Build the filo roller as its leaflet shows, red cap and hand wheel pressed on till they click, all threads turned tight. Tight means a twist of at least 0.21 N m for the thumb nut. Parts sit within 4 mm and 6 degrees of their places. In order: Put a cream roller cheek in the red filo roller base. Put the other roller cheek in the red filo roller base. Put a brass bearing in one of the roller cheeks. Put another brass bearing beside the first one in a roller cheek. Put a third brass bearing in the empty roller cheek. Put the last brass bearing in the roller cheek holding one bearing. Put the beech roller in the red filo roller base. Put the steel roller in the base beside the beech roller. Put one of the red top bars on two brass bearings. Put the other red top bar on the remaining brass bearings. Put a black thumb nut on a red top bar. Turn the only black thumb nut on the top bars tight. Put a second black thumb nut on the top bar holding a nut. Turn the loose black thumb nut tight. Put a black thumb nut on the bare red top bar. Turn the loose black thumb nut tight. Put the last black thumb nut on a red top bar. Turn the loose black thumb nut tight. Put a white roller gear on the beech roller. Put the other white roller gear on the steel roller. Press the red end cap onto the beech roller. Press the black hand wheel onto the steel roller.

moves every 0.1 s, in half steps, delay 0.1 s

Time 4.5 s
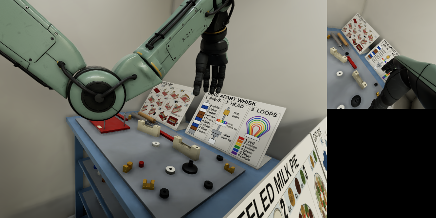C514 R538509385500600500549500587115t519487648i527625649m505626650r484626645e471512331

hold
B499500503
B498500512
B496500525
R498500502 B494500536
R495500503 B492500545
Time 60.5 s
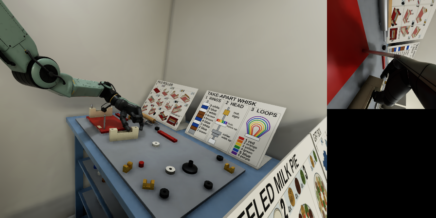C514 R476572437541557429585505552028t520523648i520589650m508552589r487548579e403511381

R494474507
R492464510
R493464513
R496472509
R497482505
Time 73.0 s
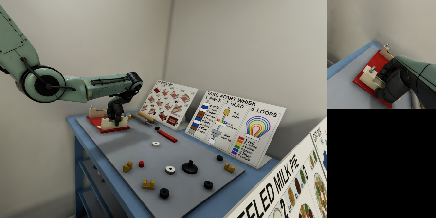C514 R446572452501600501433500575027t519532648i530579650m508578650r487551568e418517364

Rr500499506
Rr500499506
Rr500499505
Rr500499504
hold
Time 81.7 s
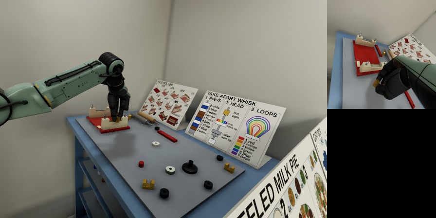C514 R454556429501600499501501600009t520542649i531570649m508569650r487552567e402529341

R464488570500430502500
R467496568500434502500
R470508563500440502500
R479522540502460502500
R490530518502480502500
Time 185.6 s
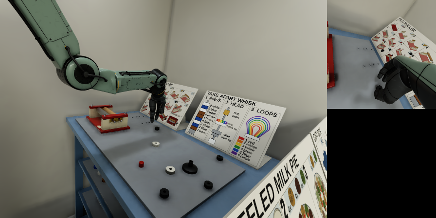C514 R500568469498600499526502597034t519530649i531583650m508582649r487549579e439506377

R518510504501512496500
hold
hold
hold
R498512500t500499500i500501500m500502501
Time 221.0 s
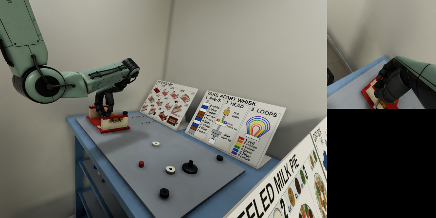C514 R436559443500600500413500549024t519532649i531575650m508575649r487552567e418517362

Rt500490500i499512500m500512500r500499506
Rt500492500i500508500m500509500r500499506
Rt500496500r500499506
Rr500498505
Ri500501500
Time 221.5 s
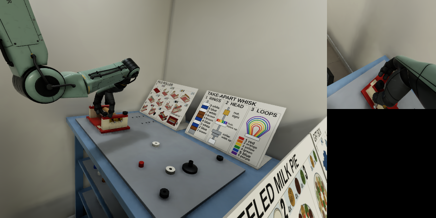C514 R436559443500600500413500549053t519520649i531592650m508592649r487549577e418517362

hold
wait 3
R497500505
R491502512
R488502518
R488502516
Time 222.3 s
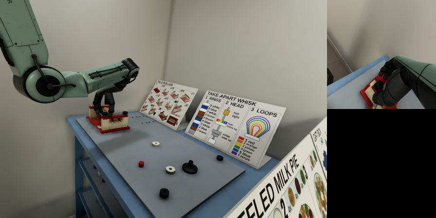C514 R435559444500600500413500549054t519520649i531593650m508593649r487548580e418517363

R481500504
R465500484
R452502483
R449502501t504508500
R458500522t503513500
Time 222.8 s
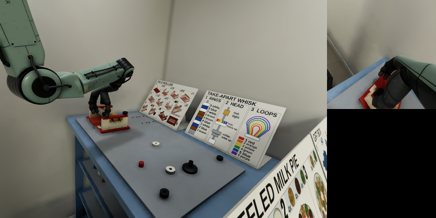C514 R429559444501600500413501549065t517509649i531593650m508593649r487548580e415518361

R479498540t499516499
R503500544t496511499
R527500535t494505499
R540498513t498498500
R541496489t499494500
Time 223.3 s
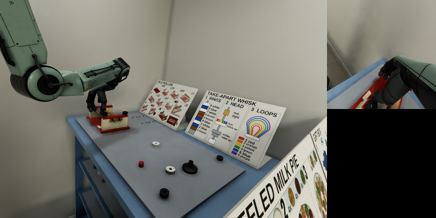C514 R425559452500600500413501549048t520526648i531593650m508593649r487548580e416516366

R531498472t500492501
R517502461t502490501
R497502458t506490501
R475502464t509493501
R461502481t511499501
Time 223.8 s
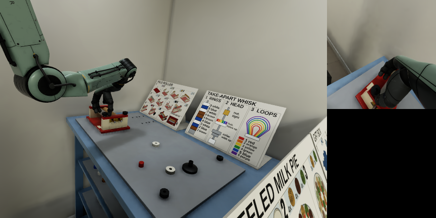C514 R431559446500600501413500549060t514514648i531593650m508593649r487548580e416518361

R454502504t508505501
R460502524t505509500
R479500538500500502500t500511500
R503498542t497510500
R526498532t494506500
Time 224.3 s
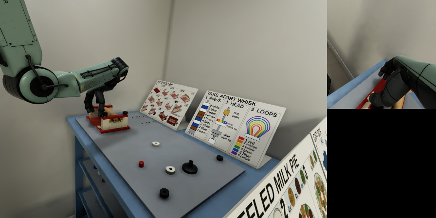C514 R423559448500600500413500549057t529517649i531593650m508593649r487548580e414518362

R538498514t492501500
R542500493t491496500
R537500473t493491500
R521502460t497488501
R499502457t502487501
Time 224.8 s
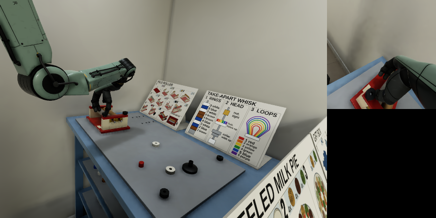C514 R431559451499600500413500549045t515529648i531593650m508593649r487548580e418516366

R476502462t507490501
R459502481t510496501
R454502504t510503501
R462502524t508510501
R479500540t502514500
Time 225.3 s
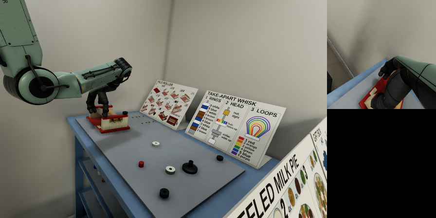C514 R426559444500600500413500549068t521506649i531593650m508593649r487548580e414518360

R501500541t497514499
R523498534t493510499
R538498514t491504499
R542500493t492499500
R536500475t493494501
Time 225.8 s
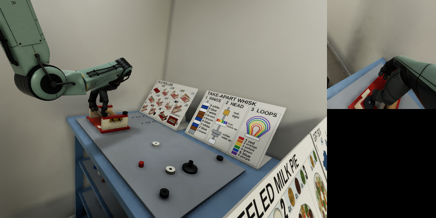C514 R427559452499600500413500549045t523529647i531593650m508593649r487548580e417516367

R521502460t497489502
R499504457t501487502
R475504464t508488502
R460502479t512495501
R452502502t513503501
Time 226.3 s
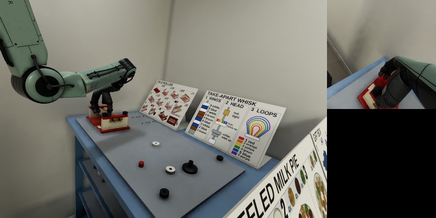C514 R431559445500600500413499549061t509513648i531593650m508593649r487548580e416517362

R460502524t510510500
R477500540t504514500
R501498541t498513499
R524498532t495509500
R540498515t493504500
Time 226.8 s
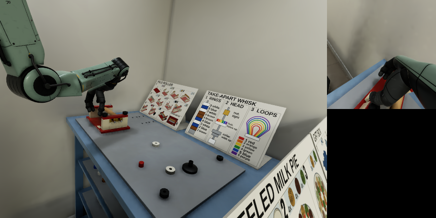C514 R423559450500600499413500549053t529520649i531593650m508593649r487548580e415517364

R542500493t492499500
R535500473t492493501
R521502460t496488501
R499504457t501485502
R478504460t507485502
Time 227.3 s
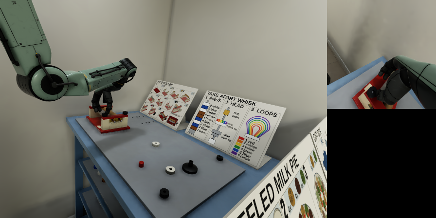C514 R432559449500600501413499549043t511531647i531593650m508593649r487548580e418516365

R460504475t512492502
R453502500t515501501
R458502522t512509501
R475500540t506514500
R491500539t499514500
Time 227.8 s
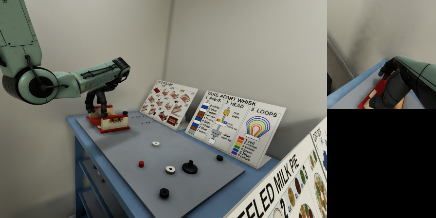C514 R424559445500600500413500549066t525507649i531593650m508593649r487548580e414518361

Rt496510499
Rt494504499
Rt495500500
R498498498t495498500
hold
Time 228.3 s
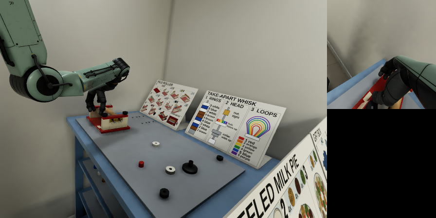C514 R423559450499600500413500549052t522522648i531593650m508593649r487548580e415517364

R501500504t499501500i500498500m500499500
R505500513t499504500i500495500m500496500
R514498521
R534498514t500504500i500495500m500496500
R554500496t500503500i500495500m500496500
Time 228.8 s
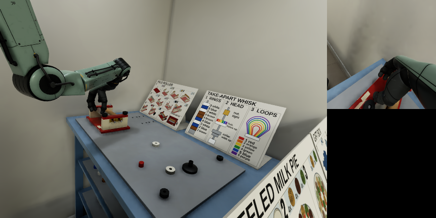C514 R425559453499600500413500549046t519524648i531588650m508590649r487548580e418516368

R551500472500498500500t500503500i500495500m500496500
R538500457500496498500t500503500i500495500m500496500
R522500454500496498500t501503500i500495500m500496500
R511500459498496500500t501504500i500495500m500496500
R505500479498496500500t501499500i500495500m500496500
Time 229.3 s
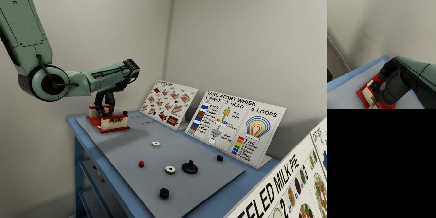C514 R436559445500600501412499547034t519529648i531580650m508583649r487548580e419517364

Ri500495500m500496500
Ri500495500m500496500
Ri500495500m500496500
Ri500499500m500496500
R500500498500506500500m500496500
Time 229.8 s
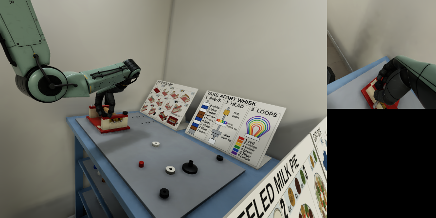C514 R436559443500600500411500545030t519527648i531574650m508578649r487548580e419517364

R500500498500530500500m500496500
R500500500500556500500m500496500
R500500500500568498500m500496500
R498500498500570498500t500505500i499498500m500500499
R498500498502570500500t501508499i499496499m500498499r500501497
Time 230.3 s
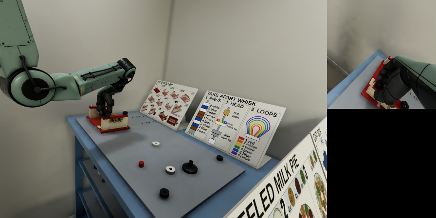C514 R436559443500600499433500574028t519527648i531574650m508573650r487548580e413519355

R500500500502570500500t501511498i499494498m500496498r500500496
R502500500500568498500
R502500498500566498500t500507499i499494499m500494499r500500497
R502498498502564498500m500495498r500500497
R502498498502562498500r500500497
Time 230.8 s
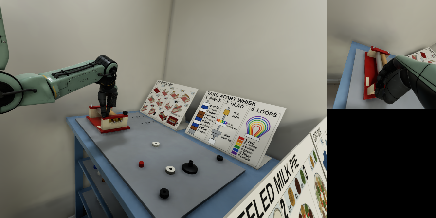C514 R436559443499600499491501600020t519534648i531572650m508573650r487548575e403521340

R502500498500558498500t502507498r500501497
R502500498500558498500r500501497
R502500498500558498500m499494498r500501497
R502500498500558498500
R500500498498558500500t504507499r500501498
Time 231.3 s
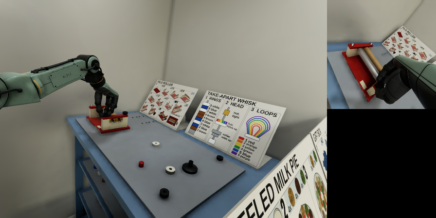C514 R436559443500600500546500589020t518534648i531571650m508574650r487549570e401521334

R500500498498560500500
R500500498498564500500m500493497r500501498
R501500496498552500500r500502499
hold
R501500496498506500500
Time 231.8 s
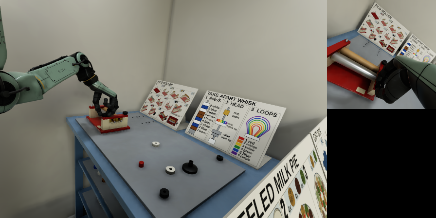C514 R436559443500600500585500552018t519534648i531570650m508574650r487551568e403521340

hold
R501500496500500500500
hold
hold
Rt505516496i498493497m499489495r500499501
Rt506528490i497486494m499483492
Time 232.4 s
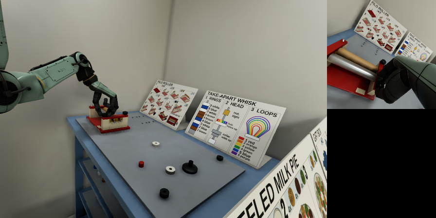C514 R436559444500600500587500550018t519534648i531570650m508574650r487552568e403521341

Rt507534487i497483493m499481491
Rm499481491
Rr500500499
Rt506531488
R500500498500512500500t506529489i496485494m500483492
R500500498500532500500t506527490i497486494m500484492
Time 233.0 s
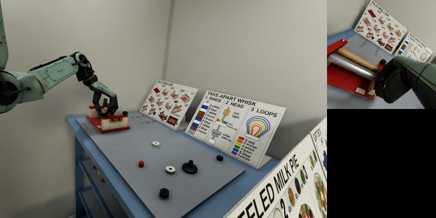C514 R436559443500600500587500550015t519536647i531569649m507572649r487551568e403521341

R500500498498546502500t506525492i497487495m500485493
R500500498498550502500t506523492i497488495
R500500498500552500500t506522493m499486494
R499500496500552500500t507521493i497489496
R499500496498550500500i498490496
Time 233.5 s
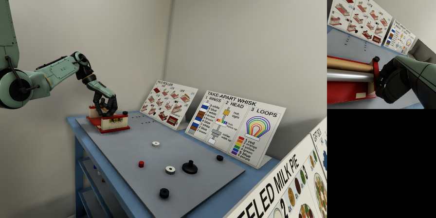C514 R436559444500600501599500512016t517536647i531569649m508573650r487551568e403520351

R499500496498550502500t509522493i498489496m500485493
R499500496498540502500t510523493
R499500496498520502500t511524492i497488495m500483492
hold
Rt506525492i497487496m499479491
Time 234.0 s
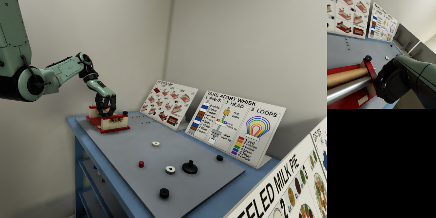C514 R436559444501600500597500476015t520537647i531567649m508574650r487551568e403518362

Rt503526491i497487496m499479491
Rt501513496i498494498m499489496
Rt499500500i500501499m499500500
Rm499501500
R497500493t500499499i500501499
Rt500499499m500500499
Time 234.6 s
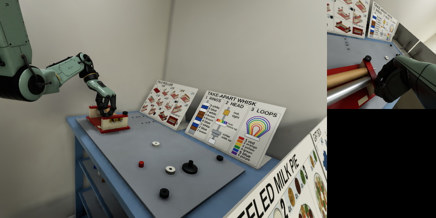C514 R436559444500600500597500476017t523536648i532568649m508576651r487551568e403518362

Ri499501500m500500499
R499500494500500500500t500495500i499505500m500504499r500500501
Rt498491501i498515500m500509499r500498506
Rt497488502i499518500m500510500r500499506
Rt497492501i499514500r500499507
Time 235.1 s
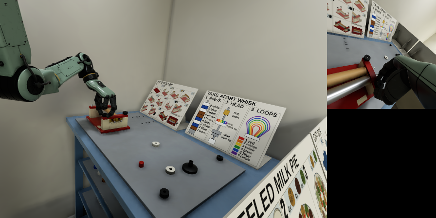C514 R436559443500600500597499475032t522529648i531579649m508583649r487550571e403518362

Rt498497501i500504501r500499506
Rt499501500r500499505
Rr500499503
Ri500499500
Rr500500501
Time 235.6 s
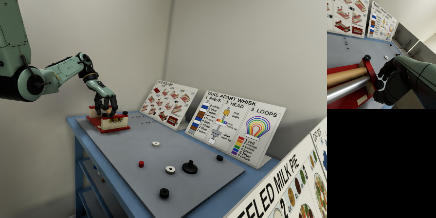C514 R436559443500600500597500476043t519525649i531587650m508587650r487549579e403518362

hold
R500490502
R500474500502500500500
R511460486504498499500
R529456459509500496500
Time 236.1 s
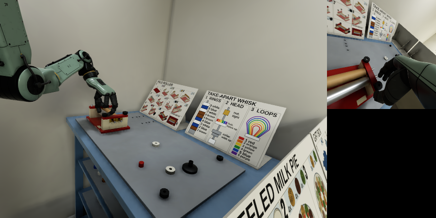C514 R436555443500600501597500476043t519525649i531587650m508587650r487549580e403518362

R549466435509504496500
R565486418505510497500
R571506411500516498500
R573518412496520501500
R575522412491524502500
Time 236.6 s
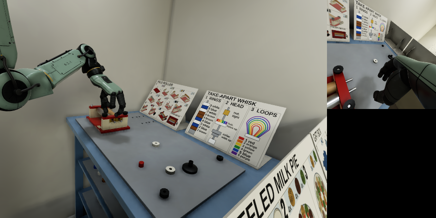C514 R452551423502600506595500468043t519525649i531587650m508587650r487549580e404521347

R575524412491524504500
R573522412493522503500
R573522410496520499500
R574522408497518497500
R571522409497518497500
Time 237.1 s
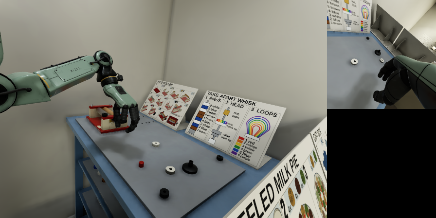C514 R472557399499600501586501450043t519525649i531587650m508587650r487549580e403521339

R573522412498518498500
R573522410498516498500
R573522410498516498500
R573522410498516498500
R573522410498518498500
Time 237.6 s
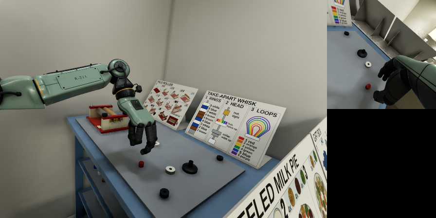C514 R492563374498600501577502437043t519525649i531587650m508587650r487549580e400521337

R573522410497518497500
R570520415497516495500
R564520422498514498500
R551516435498512498500
R537510455497510497500
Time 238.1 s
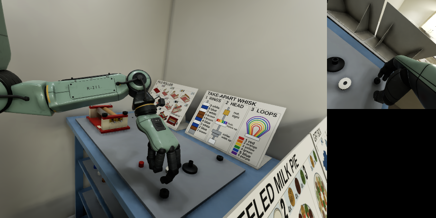C514 R510569351499600501567502426043t519525649i531587650m508587650r487549580e406521341

R522506474
hold
hold
hold
hold
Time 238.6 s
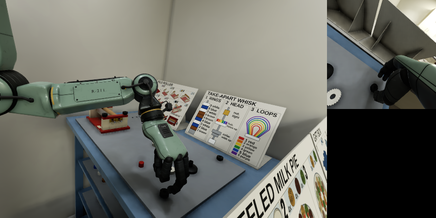C514 R514570346500600500565500424043t519525649i531587650m508587650r487549580e409521341

hold
hold
R500498498
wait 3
R502512502
R502526502
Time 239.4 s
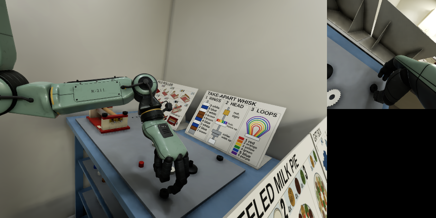C514 R514569346500600500565500424043t519525649i531587650m508587650r487549580e409521341

R500534500
R500538500
R498534500
R500526500
R500514500
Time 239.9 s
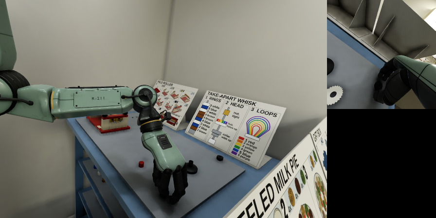C514 R515578346500600500565500424043t519525649i531587650m508587650r487549580e409521341

hold
hold
Rt500501500i500499500m500498500
Rt500505500i500495500m500495500
Rm500495500
Ri500495500m500495500
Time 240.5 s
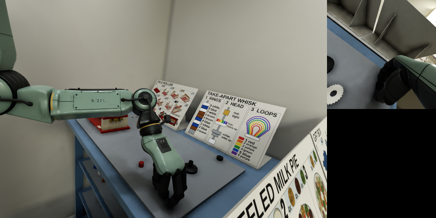C514 R515580346500600500565500424038t519527649i531584650m508584650r487549580e409521341

Rt500504500i500495500m500495500
Rt500504500i500495500m500495500
Rt500504500i500495500m500495500
Rt500504500i500495500m500495500
Rt500505500i500495500m500495500
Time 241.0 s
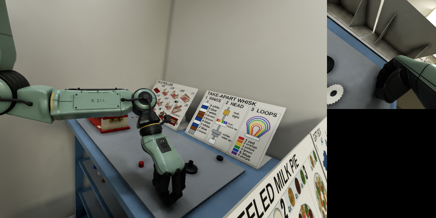C514 R515580346500600500565500424025t519533649i531576650m508576650r487549580e409521341

Rt500505500i500495500m500495500
Rt500500499i500495500m500499500
Rt500504499i499499500m500498499
Rt501510498i499497499m500495498r500500498
Rt501517496i499495498m499493497r500500496
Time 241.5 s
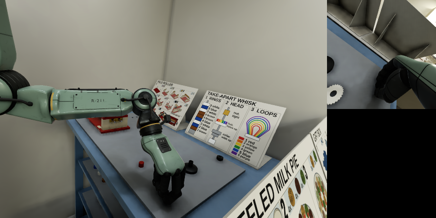C514 R515580346500600500565500424020t519534649i531572650m508573650r487549579e409521341

Rt502517495i499493497
Rt501517495i499492497m499491496r500500496
Rt501516496m500491497r500500497
Rt501515496r500500497
Rr500501497
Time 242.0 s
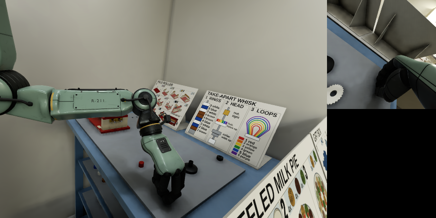C514 R515580346500600500565500424017t520536648i531572650m508573650r487549574e409521341

R500498500
R500482500r500501497
R498462502
R491448512501492504500r500501497
R480448526499480512500
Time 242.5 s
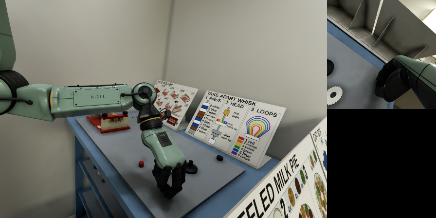C514 R514574347500600500566500425017t520536648i531572650m508573650r487550570e409521341

R467460546498466520500
R455476564498452526500
R447482574499444531500
R442482579499440533500
R441482581499436531500
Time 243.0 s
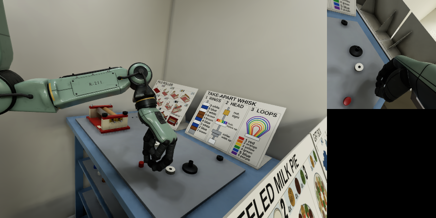C514 R502565362479598494588516456017t520536648i531572650m508573650r487551568e408521341

R441482581500436529500
R441480581500436529500
R439482583500436529500
R439482583500436527500
R439482581503434525500
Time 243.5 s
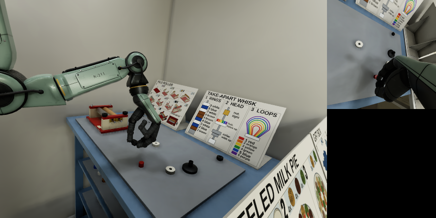C514 R484560383465590473591539512017t520536648i531572650m508573650r487551568e410521344

R437482580503434523500
R435480580506434520500
R435480580509432516500
R434480578512432513500
R434480578514434511500
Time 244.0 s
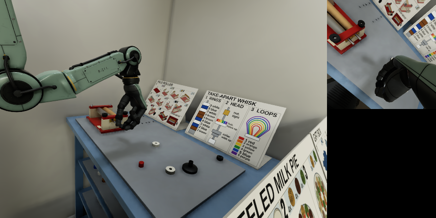C514 R467555404474585455558551564017t520536648i531572650m508573650r487551568e413520349

R434480578514434511500
R434480576514434509500
R434480576516434510500
R434480576516434510500
R432480575516434510500
